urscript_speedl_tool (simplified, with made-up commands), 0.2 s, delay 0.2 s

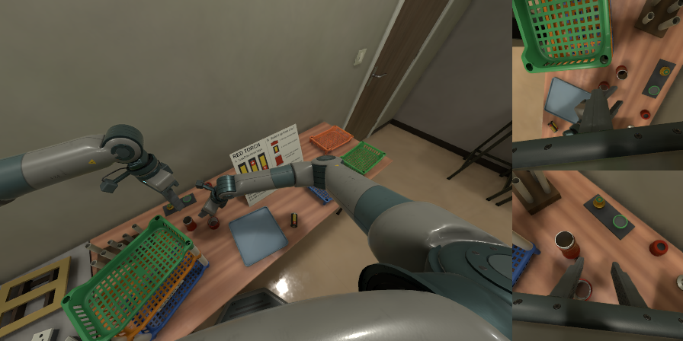R -232 701 382, -52 85 13, 31 4 95, 55. L -257 506 287, 16 99 -5, -84 16 51, 0. Base. Camera 776, 0 75 66, 100 0 0

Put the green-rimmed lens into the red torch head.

right: speedl(in_tool([0.101, 0.094, 0.129, 0.11, 0.58, -0.25]), a=5)
right: rq_move(146)
left: speedl(in_tool([0.000, 0.000, 0.000, 0.00, 0.00, 0.00]), a=5)
left: rq_move(255)
set_base([0.000, 0.000, 0.00])
